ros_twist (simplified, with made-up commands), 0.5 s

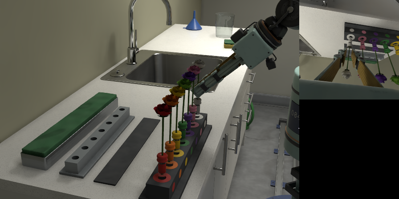R 636 89 150, 53 -46 -71, 65 76 0, 22. Base. Camera 1194 1057 562, -35 -86 -38, -93 37 0

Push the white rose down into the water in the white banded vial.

twist: {linear: {x: -0.024, y: 0.021, z: 0.032}, angular: {x: 0.00, y: 0.00, z: 0.00}}
gripper: {position: 0.022}
cmd_vel: {linear: {x: 0.000, y: 0.000}, angular: {z: 0.000}}
